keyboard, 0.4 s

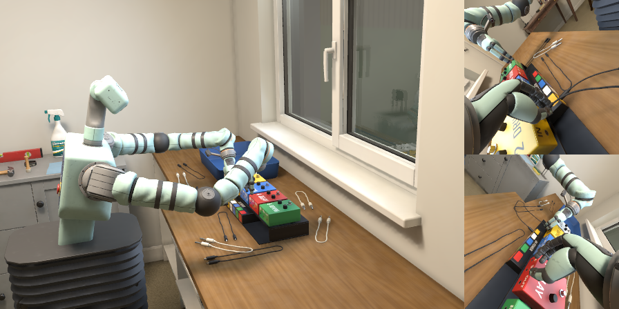R 32 656 1728, 0 100 0, -29 0 96, 18, tips 13 24 104, 20 55 105, 5 55 106. L -46 717 1948, -1 100 0, -29 0 96, 4, tips 16 -34 104, 22 -50 106, 6 -51 106. Base. Camera 804, -2 29 96, 100 5 0

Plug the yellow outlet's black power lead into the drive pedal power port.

R> d1 f1 w1 L> a7 r1 s4 z3 thumb 1 16 6 index 4 -14 4 middle 1 -12 4 B 1 0 0.0
